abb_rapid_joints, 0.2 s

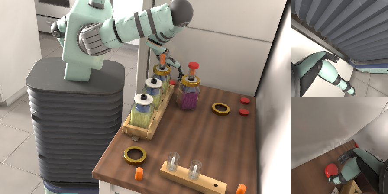R joints 125 33 -115 127 -146 83 -67, 420 -30 856, 0 0 -100, 99 -10 0, 49, tips 12 8 105, 17 70 105, 3 69 105. L joints -44 24 -6 97 96 -40 -96, 53 286 513, 0 0 -100, -65 76 0, 81, tips 13 10 103, 18 -89 104, 3 -89 105. Torso joints 180. Base. Camera 183 -1212 1521, 9 83 -55, 100 -5 8
T_ROB_R: MoveAbsJ [124.8,33.0,-114.6,127.2,-146.4,82.9,-67.3], vmax, fine, tool0;
T_ROB_R: g_MoveTo 48.6;
T_ROB_R: Set_thumb [12.4,8.5,104.5];
T_ROB_R: Set_index [17.4,70.1,105.2];
T_ROB_R: Set_middle [3.0,69.1,105.3];
T_ROB_L: MoveAbsJ [-43.6,23.8,-5.8,97.5,95.9,-40.0,-95.8], vmax, fine, tool0;
T_ROB_L: g_MoveTo 80.6;
T_ROB_L: Set_thumb [12.7,10.3,103.3];
T_ROB_L: Set_index [17.8,-89.0,104.3];
T_ROB_L: Set_middle [3.4,-89.5,105.3];
Set_torso [180.5];
Set_base [0.0,0.0,0.0];

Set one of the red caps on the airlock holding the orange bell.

T_ROB_R: MoveAbsJ [123.8,32.1,-115.3,126.8,-147.9,83.2,-66.3], vmax, fine, tool0;
T_ROB_R: g_MoveTo 54.7;
T_ROB_R: Set_thumb [12.4,3.5,104.5];
T_ROB_R: Set_index [17.4,75.1,105.2];
T_ROB_R: Set_middle [3.0,75.6,105.3];
T_ROB_L: MoveAbsJ [-43.6,23.8,-5.8,97.4,95.9,-40.0,-95.8], vmax, fine, tool0;
Set_base [0.1,0.1,0.0];
